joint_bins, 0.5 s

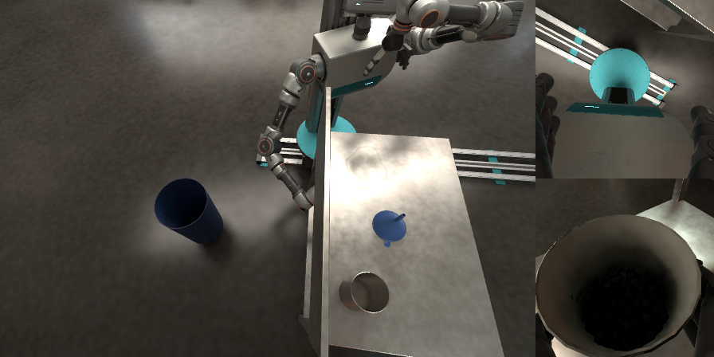R joints 30 41 -41 75 -93 27 -134, 701 -238 198, 69 52 -51, 60 -80 0, 75, tips 0 -50 145, 23 40 147, 0 43 147, -23 45 147. L joints 129 10 -75 98 -48 102 8, 271 -11 699, 0 0 -100, 0 -100 0, 126, tips 0 76 145, 23 -74 147, 0 -74 147, -23 -74 147. Torso joints 421. Base. Camera 915 -647 1368, -45 9 -89, 30 95 -6

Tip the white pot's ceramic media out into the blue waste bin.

128 128 128 129 126 128 130 123 128 128 128 128 128 128 128 128 128 128 128 128 128 129 128 129 128 128 128 255 128 128 128 128 128 128 128 128 128 128 128 128 128 113 96 86
